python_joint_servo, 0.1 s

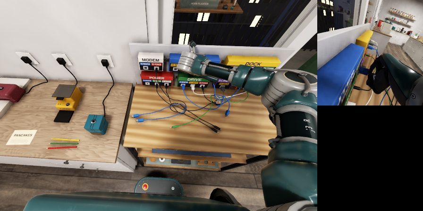R joints 78 32 -96 85 37 -112 152, 624 -245 176, 36 -26 -90, -11 -97 24, 0, tips 16 38 106, 19 52 108, 6 45 63, -10 42 56, -22 42 51. Torso joints 757. Base. Head 3 57. Camera 121 0 665, 54 3 -84, 5 -100 0
arm.servo_j([1.368, 0.566, -1.677, 1.483, 0.649, -1.947, 2.650])
arm.gripper.move(0.000)
arm.move_thumb(0.016, 0.038, 0.106)
arm.move_index(0.019, 0.052, 0.108)
arm.move_middle(0.006, 0.045, 0.063)
arm.move_ring(-0.010, 0.042, 0.056)
arm.move_little(-0.022, 0.042, 0.051)
torso.move(0.757)
base.move(0.000, 0.000, 0.000)
head.move(0.050, 1.001)

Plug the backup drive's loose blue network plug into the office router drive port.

arm.servo_j([1.370, 0.543, -1.674, 1.436, 0.647, -1.931, 2.632])
arm.move_thumb(0.020, 0.052, 0.097)
arm.move_index(0.022, 0.038, 0.098)
arm.move_ring(-0.010, 0.042, 0.057)
arm.move_little(-0.022, 0.042, 0.050)
head.move(0.048, 1.000)
